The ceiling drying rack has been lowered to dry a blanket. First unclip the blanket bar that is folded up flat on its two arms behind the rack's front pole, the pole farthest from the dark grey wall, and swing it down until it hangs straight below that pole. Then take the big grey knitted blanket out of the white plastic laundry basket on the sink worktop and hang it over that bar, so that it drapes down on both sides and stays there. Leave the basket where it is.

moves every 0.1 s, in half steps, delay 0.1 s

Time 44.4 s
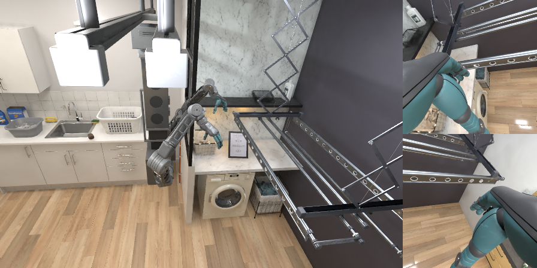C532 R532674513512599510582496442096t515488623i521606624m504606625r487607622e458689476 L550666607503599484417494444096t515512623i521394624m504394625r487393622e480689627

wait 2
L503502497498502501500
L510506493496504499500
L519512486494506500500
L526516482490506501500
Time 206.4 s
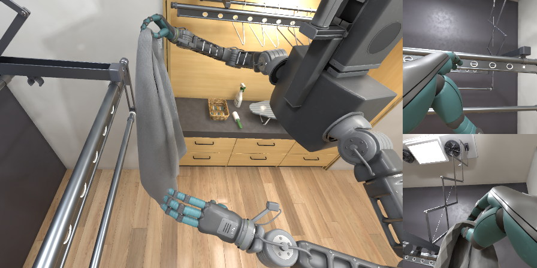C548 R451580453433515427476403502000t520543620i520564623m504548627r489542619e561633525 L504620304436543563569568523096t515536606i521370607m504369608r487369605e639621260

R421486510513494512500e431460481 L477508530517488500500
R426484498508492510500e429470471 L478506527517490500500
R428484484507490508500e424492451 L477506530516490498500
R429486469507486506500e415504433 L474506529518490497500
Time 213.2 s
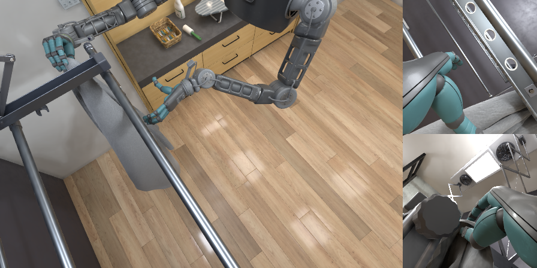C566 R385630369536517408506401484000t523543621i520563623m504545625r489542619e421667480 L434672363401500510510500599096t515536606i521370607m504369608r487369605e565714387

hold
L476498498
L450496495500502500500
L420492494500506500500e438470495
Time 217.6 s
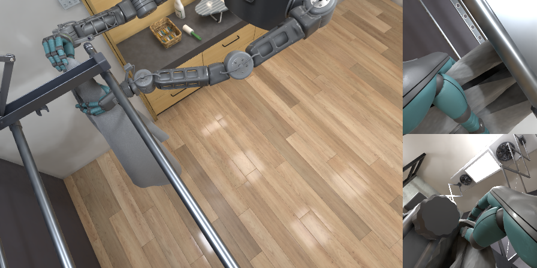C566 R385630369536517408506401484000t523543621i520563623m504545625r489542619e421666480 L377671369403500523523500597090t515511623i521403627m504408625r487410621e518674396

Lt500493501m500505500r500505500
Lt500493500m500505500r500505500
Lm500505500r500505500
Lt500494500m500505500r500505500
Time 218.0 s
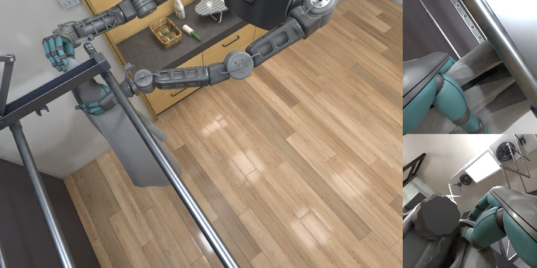C566 R385630369536517408506401484000t523543621i520563623m504545625r489542619e421666480 L377671369403500523523500597084t515505624i521397625m504415625r487415621e518674396

Lt501492501m500505500r500505500
Lt501492501m500505500r500505500
Lt501493501m500505500r501500500
Lt500494500m500505500
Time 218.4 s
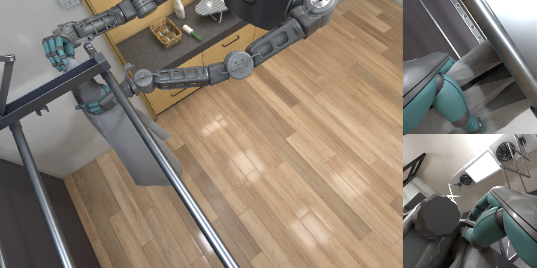C566 R385630369536517408506401484000t523543621i520563623m504545625r489542619e421667480 L377671369403500523523500597076t515500624i521397625m504422625r487419621e518674396

Lm500505500
Lt500495500m500505500
Lt501494500m500506500
Lm500506500
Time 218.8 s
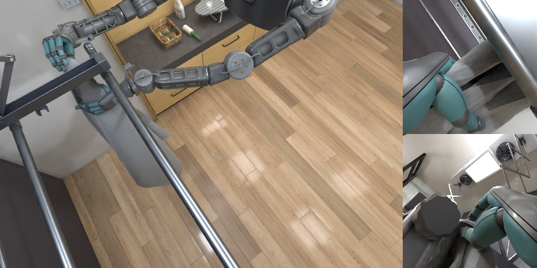C566 R385630369536517408506401484000t523543621i520563623m504545625r489542619e421666480 L377671369403500523523500597070t514497624i521397625m504427626r488418621e518674396

Lt501494500m500506499
Lt501498500m500507499
hold
Lm500506500
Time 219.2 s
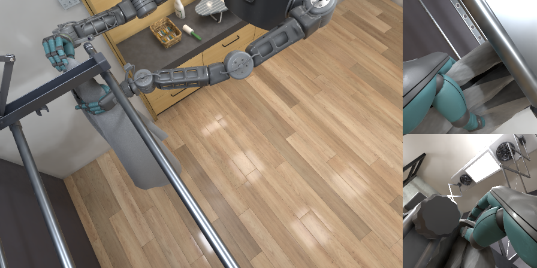C566 R385630369536517408506401484000t523543621i520563623m504545625r489542619e421666480 L377671369403500523523500597066t515495624i521397625m504431626r488418621e518674396

Lm500506500
Lm500506500
Lm500507499
Lm500508499
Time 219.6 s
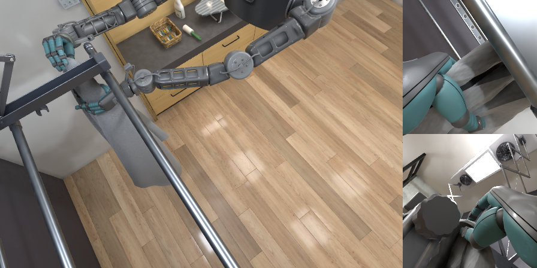C566 R385630369536517408506401484000t523543621i520563623m504545625r489542619e421666480 L377671369403500523523500597065t515496624i521397625m504436627r488418621e518674396

Lt501489501i500503501m500505498r500501500
Lt502470497i500514503m501509495r500503500
Lt503454490i500524503m501513493r500506500
Lt504454485i500527501m501516493r500507499
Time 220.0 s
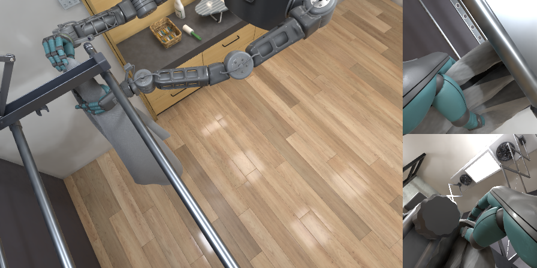C566 R385630369536517408506401484000t523543621i520563623m504545625r489542619e421667480 L377671369403500523523500597052t515488624i521402627m504440625r488419621e518674396

Lt504465486i500522497m500517494r500507499
Lt504469487i500514496m500519494r500506499
Lt506462482i500516493m503525492r500505500
Lr500505500
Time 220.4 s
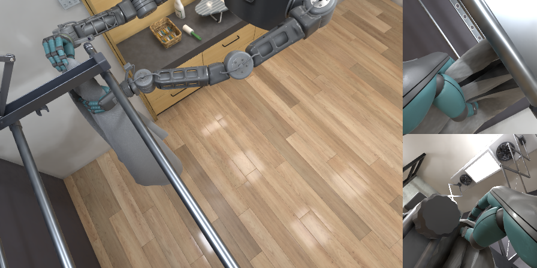C566 R385630369536517408506401484000t523543621i520563623m504545625r489542619e421667480 L377671369403500523523500597017t515469622i520431626m503443625r488428621e518674396

R498494502 Lt503461480r500504500
R497502504 Lt505460479i500506498r500504499
R495508505 Lt506459479i500507498r500504499
R495514505 Lt506459478r500504500
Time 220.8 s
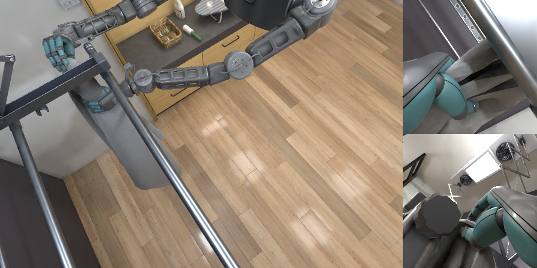C566 R385630369536517408506401484000t523543621i520563623m504545625r489542619e421667480 L377671369403500523523500597012t515468623i520438622m503443628r488433620e518674396

R493518505 Lt506459478i500508497
Lt506459478i500509497r500503500
Lr500504499
hold
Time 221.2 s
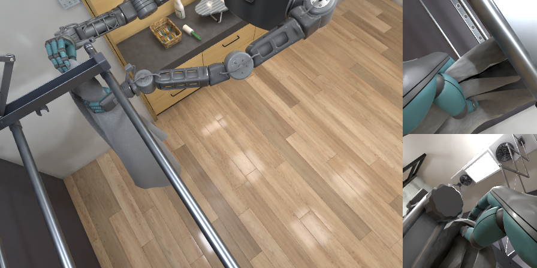C566 R385633371536517408506401485000t523544620i520564623m504545625r489542619e421668481 L377671369403500523523500597012t515467623i520437623m503443628r488436620e518675396

hold
hold
R498498500 Lr500503500
hold
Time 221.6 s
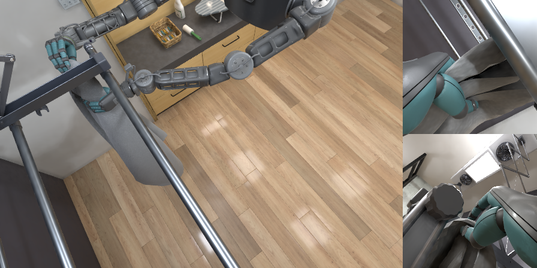C566 R385633370536517408506401484000t523545620i520564623m504545625r489542619e421668481 L377671369403500523523500597012t515467623i520437623m503443628r488437620e518674396

Lt506459477
Lr501504499
hold
hold
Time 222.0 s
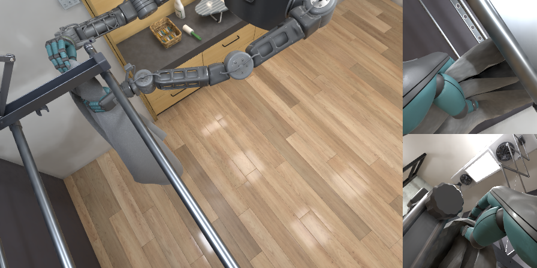C566 R385634370536517408506401484000t523545620i520564623m504545625r489542619e421668481 L377671369403500523523500597012t515467623i520437623m503443628r487438621e518674396

Lr500504499
hold
hold
hold
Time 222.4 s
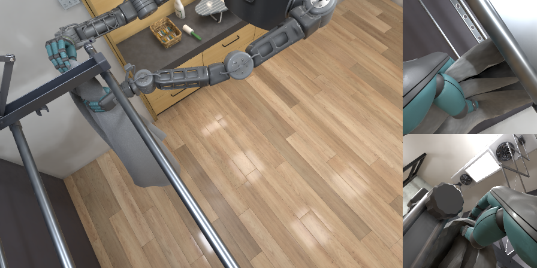C566 R385634370536517408506401484000t523545620i520564623m504545625r489542619e421668481 L377671369403500523523500597012t515467623i520437623m503443628r488439621e518674396

hold
hold
hold
Lr501504499
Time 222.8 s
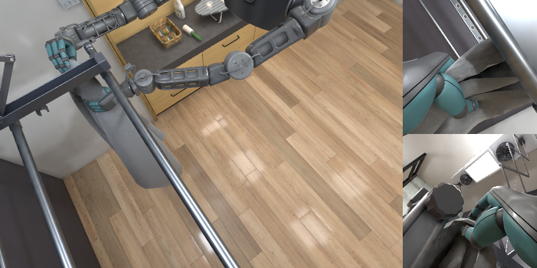C566 R385634370536517408506401484000t523545620i520564623m504545625r489542619e421668481 L377671369403500523523500597012t515467623i520437623m503443628r487439621e518674396

hold
hold
hold
hold
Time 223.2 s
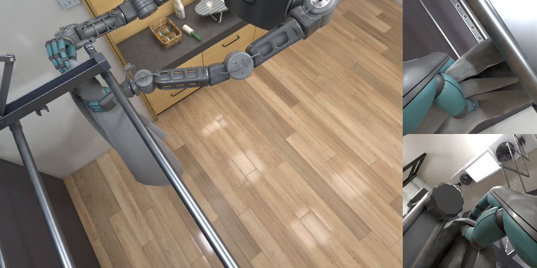C566 R385634370536517408506401484000t523545620i520564623m504545625r489542619e421668481 L377671369403500523523500597012t515467623i520437623m503443628r488439621e518674396

hold
hold
hold
hold
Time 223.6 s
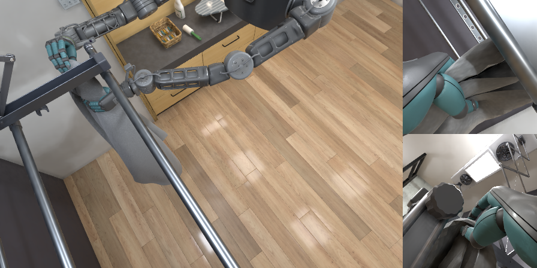C566 R385634370536517408506401484000t523545620i520564623m504545625r489542619e421668481 L377671369403500523523500597012t515467623i520437623m503443628r488439621e518674396

hold
hold
hold
hold
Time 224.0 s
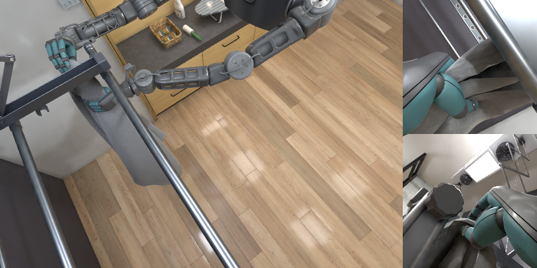C566 R385634370536517408506401484000t523545620i520564623m504545625r489542619e421668481 L377671369403500523523500597012t515467623i520437623m503443628r488439621e518674396

hold
hold
hold
hold
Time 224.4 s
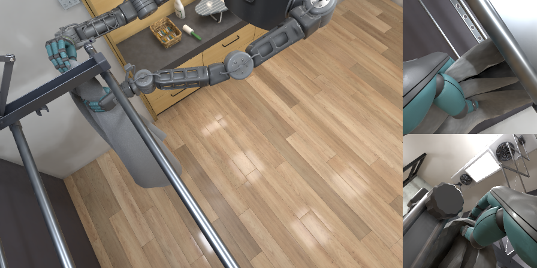C566 R385634370536517408506401484000t523545620i520564623m504545625r489542619e421668481 L377671369403500523523500597012t515467623i520437623m503443628r488439621e518674396

hold
hold
hold
R498492500
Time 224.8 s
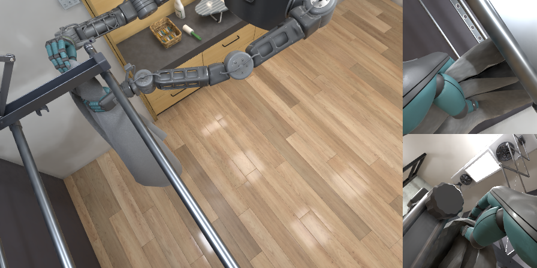C566 R385634370536517408506401484000t523545620i520564623m504545625r489542619e421668481 L377671369403500523523500597012t515467623i520437623m503443628r488439621e518674396

hold
hold
hold
R498500500t498528484m501489493
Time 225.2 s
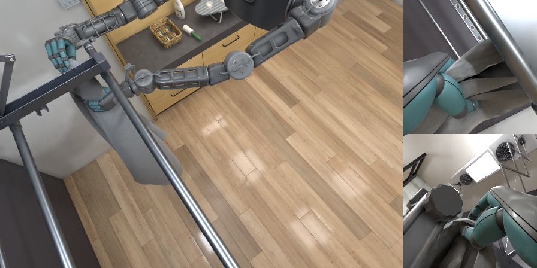C566 R384633370536517408506401484000t523545620i520564623m504545625r489542619e421668481 L377671369403500523523500597012t515467623i520437623m503443628r488439621e518674396

Rt496518491i501495499m501498497r499508502
Rt493490502i501510502m499522502r497526505
Rt492464505i501522503m499537502r497542503
R500496500t491456505i501523502m499541501r500533500
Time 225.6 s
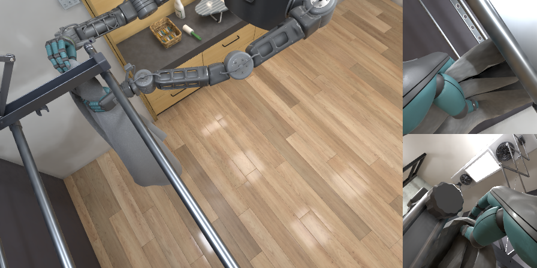C566 R384634370536517408506401484000t524546620i520566623m505547625r488547620e421668481 L377671369403500523523500597012t515467623i520437623m503443628r488439621e518674396

Rt494462499m500526498 Lr500504499
Rt497477496i500505499m500510498r502509498
R498500498t499487497
Rt500495498 Lr500505499
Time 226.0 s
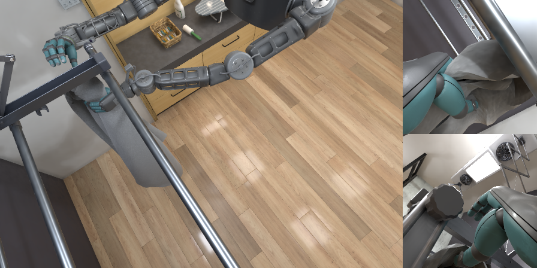C566 R385633371536517408506401484078t513497623i521589626m504590625r487586622e421668481 L377671369403499523523500597012t514467623i520437623m503443628r488439621e518675396

Rt501501500r500501500
Rt501505501
Rt501507501 Lr501506498
Rt501508501
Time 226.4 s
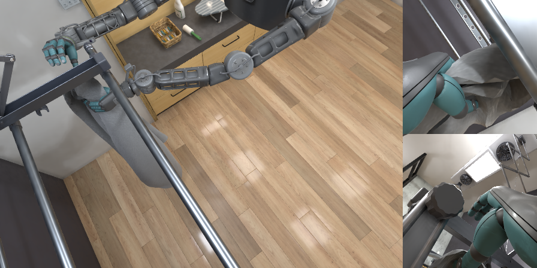C566 R385634370536517408506401484082t514492621i521589625m504590625r488590621e421668481 L377671369403499523523500597012t514467623i520437623m503443628r487440621e518675396

Rt501508501
Rt501503501i500505500m500505500r500505500
R494496509502500500500t501491500i500513500m500517500r500517500
R488496522504500501500t501488500i500513500
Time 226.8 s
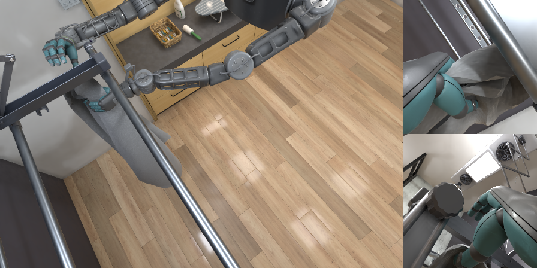C566 R385634370536517408506401484075t515500623i521591625m504591625r488591621e421668481 L377671369403500523523500597012t514467623i520437623m503443628r487440621e518674396

R476496542506502503500t501490499
R470494556508502503500t500496499i500504499
R466492567508504503500 L506492489500498500500
R463492573508506503500t499500500 L520490479498496500500e523506461
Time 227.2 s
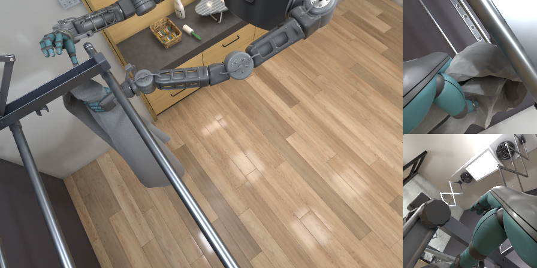C566 R382633376535520408507402481096t516488623i521604625m504606625r488606621e419668487 L377671369403500523523500597012t515467623i520437623m503443628r487440621e518675396

R457494580508510501500 L537488462498494500500e542508436
R454494585508514501500 L551488452496494499500e553504420
R453498591510520502500 L564488448496492499500r501506498e563512420
R455502594510524502500 L570488451496492499500t506459477i501510496m503524488e566528437
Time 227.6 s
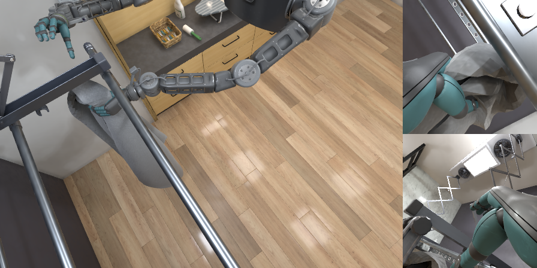C566 R372633394528527408507404474096t515488623i521606624m504606625r488607621e415668502 L384670362402499519519502598011t515466623i520437623m503443629r487440621e525677385

R461506595512528502500 L576488461498492500500e569548455
R469510594514532502500 L581484468498492500500e571550464
R481514586514536500500 L588482475498492500500
R491518576514536500500 L590476484498494500500
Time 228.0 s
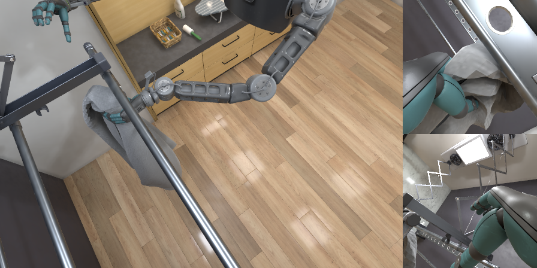C566 R364634413509535407503406465096t515488623i521606624m504606625r488607621e416668525 L400670353401500512512503599011t515466623i520437623m503443629r488440622e539686375

R504524570514536499500 L592476494498494500500r501507497e576548483
R512528567514536499500 L590478498498494500500e570564506
R515526551513528498500e539432590 L571482502498496502500i500511496e555552512
R515520531508516499500e529436556 L547480500
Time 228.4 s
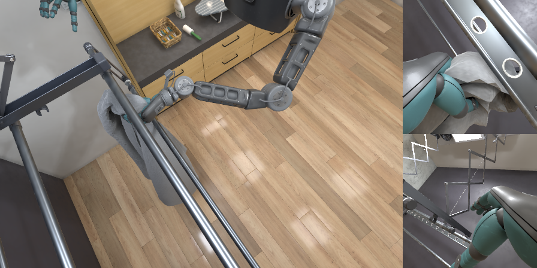C566 R363639429485544411491410457096t515488623i521606624m504606625r488607621e423661550 L419668351400501507507504600012t515466623i520436623m503443629r488440622e554696372

R510514522506510499500 L530476501
R514514515506510499500 L526482503
R514512513504510499500 L526484503498500502500
R512512514504510499500 L526482501
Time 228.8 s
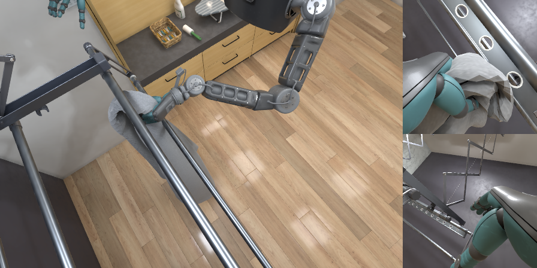C566 R366644434477549416486413453096t515488623i521606624m504606625r488607621e428647560 L427667351400500506506505600012t515466623i520436623m503443629r488440622e561700372

R509514520504510499500 L526482501498498502500
R513516521505512497500 L528482501
R519518520505512497500e524482525 L530480501498500502500
R523520518507512497500e526482525 L532480502497500504500
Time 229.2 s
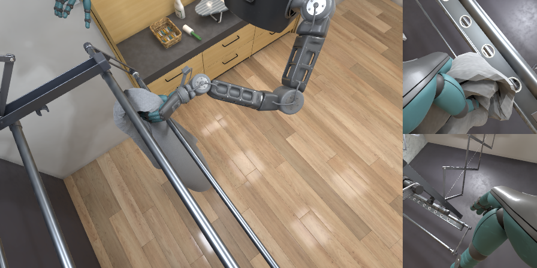C566 R368646437472552419482415451096t515488623i521606624m504606625r488607621e432640564 L432666351400499506506506600012t516466623i520436623m503443629r488441622e566701371

R523524520507512497500e524488523 L532482502
R525524521507512497500 L532488502
R527524521507512497500 L536486502498500500500
R532532524507514497500 L542484503498502502500e543498487
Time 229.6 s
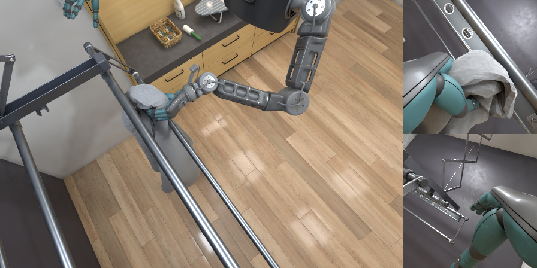C566 R373652443466556425475417450096t515488623i521606624m504606625r488607621e438637569 L439664351400496506505508600011t516466623i520436623m503443629r488440622e571702370

R536540529509518495500 L548480504498502502500e549494484
R539546529511520496500 L552478503498502502500e551492485
R546558528511520494500 L562468503497502504500r500508497e557490486
R556578528511522494500 L571458502495504505500e566486481
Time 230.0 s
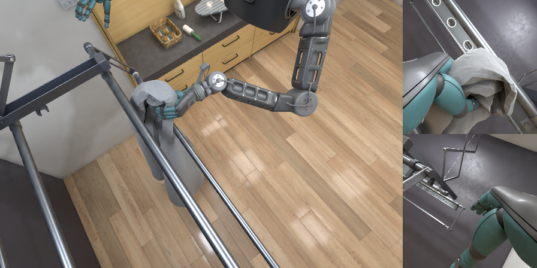C566 R380659448459561433467421448096t515488623i521606624m504606625r488607621e444624571 L447660352401493507506511599011t515466623i520437623m503442630r488438622e579703369

R558594518512520492500 L573442501495506507500e567476477
R554602506512518492500 L567430500493508507500e561470476
R548604492509512494500 L561424499493508507500e551478485
R544608483509508494500 L559422498490508508500
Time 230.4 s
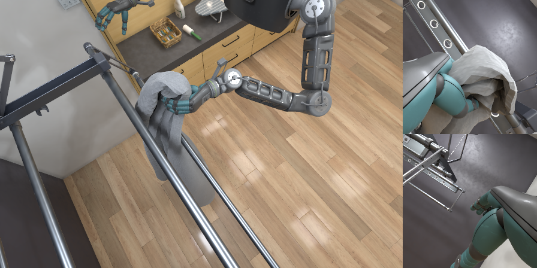C566 R389675453454568443457426448096t515488623i521606624m504606625r488607621e444616567 L459651352401487510508515598011t515466623i520437622m503442630r487437623e590700366

R540608479507506493500 L557418498490508508500
R539608476507506493500 L560414496490510508500
R539608476507506495500 L562414497490510508500r501509497e558448472
R539608476507506495500 L563414497490510508500e561446474
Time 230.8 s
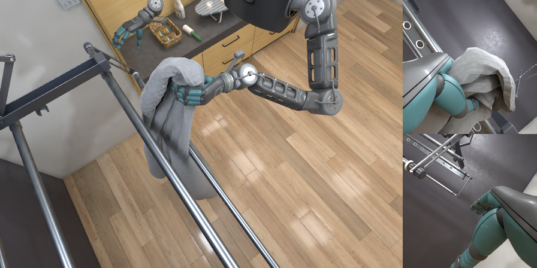C566 R399700450454573450450432446096t515488623i521606624m504606625r488607621e433632563 L471634351404480518513524596011t516466623i520437622m503443629r487439622e598696364

R539606474505504493500 L564410495489510506500t505459477e556450480
R537604476505504493500 L564408495489512506500r501507497e556450484
R532590479505504495500 L567410498486512508500e561442487
R525570484505504497500 L571412498486510508500e569432490
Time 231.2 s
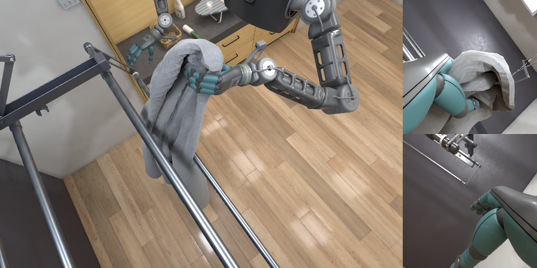C566 R406722445455577455445437446096t515488623i521606624m504606625r488607621e429658560 L483618351407475526518532593011t516466623i520437622m503443629r487442622e608687361

R514538490 L573416501487510506500e572434496
L577420501487512506500e572442505
L584430505485514505500
L590436508483514505500
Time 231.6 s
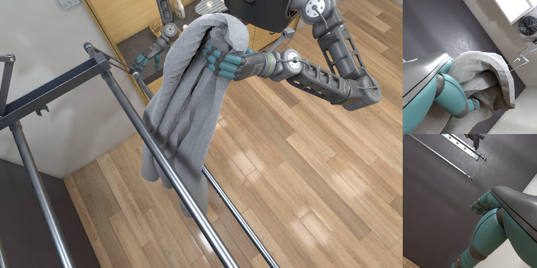C566 R410731443455579457443438445096t515488623i521606624m504606625r488607621e430669558 L498602351411473536522543588011t517466623i520437622m503444629r487443621e620677360

R500500498 L587450511483512503500
L581464512485512503500t504458477r501505498
L575476513485510503500
L569486514486510501500
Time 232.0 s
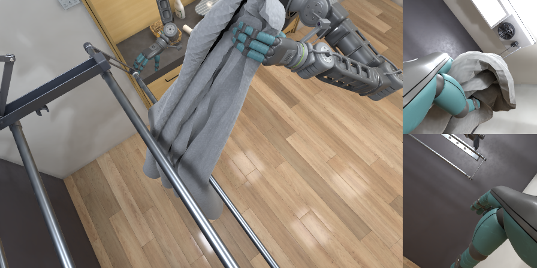C566 R410731443456579457443438445096t515488623i521606624m504606625r488607621e430669558 L515592355415474546527554580011t518466624i520437622m503445629r487444621e634669366

L562496515486510501500
L560504517486510501500
L566520518483510503500
L575538523479510502500
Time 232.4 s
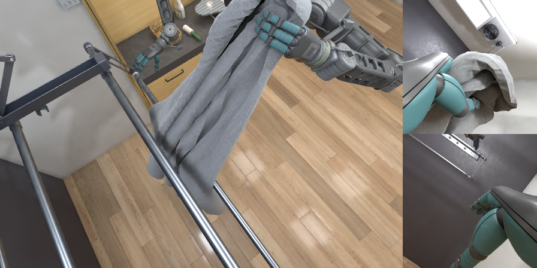C566 R410731443456579457443438445096t515488623i521606624m504606625r488607621e430669558 L528592359419477554531562572010t518466624i520437622m503445629r487444621e643670374

L573560525477510502500
L566574526477510502500r500502499
L559582525477510502500
L555588524477510502500
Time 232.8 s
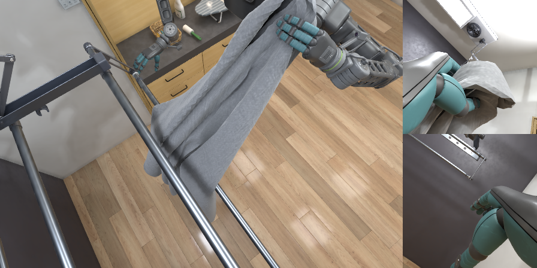C566 R410731443456579457443438445096t515488623i521606624m504606625r488607621e430669558 L540601364423483561533572561010t518466624i520438622m503444629r488447620e648681386

L551592521479510502500t503458476i500510497
L546596518479510502500
L540600515479508502500
L536604515480508500500
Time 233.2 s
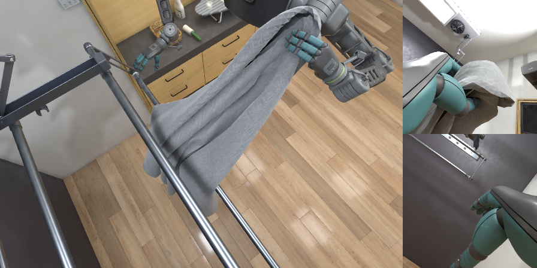C566 R410731443456579457443438445096t515488623i521606624m504606625r488607621e430669558 L551622371427493568534583544010t519466624i520438622m503444629r488447620e649693400

L532610512480508500500
L528612511480508500500
L525614508480506500500
L521614508480506498500
